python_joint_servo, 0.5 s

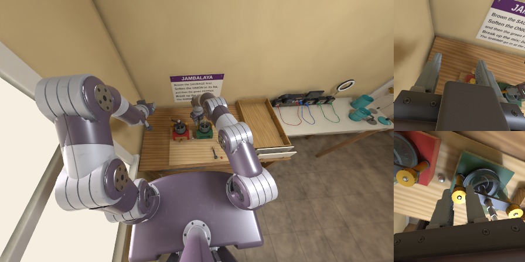R joints -13 72 15 47 0 46 164, 576 -68 1039, -1 0 -100, 48 -88 -1, 24. L joints 3 7 33 116 0 -32 0, 536 216 1297, 82 5 -57, 6 -100 0, 60. Torso joints 981. Base. Camera 11 -6 1842, 52 -5 -85, -10 -100 0
right.servo_j([-0.228, 1.253, 0.270, 0.819, 0.006, 0.805, 2.863])
right.gripper.move(0.024)
left.servo_j([0.056, 0.130, 0.582, 2.017, 0.001, -0.551, -0.002])
left.gripper.move(0.060)
torso.move(0.981)
base.move(0.000, 0.000, 0.000)

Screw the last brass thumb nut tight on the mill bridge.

right.servo_j([-0.228, 1.251, 0.271, 0.821, 0.006, 0.805, 2.854])
right.gripper.move(0.034)
left.servo_j([0.057, 0.129, 0.582, 2.018, 0.000, -0.551, -0.001])
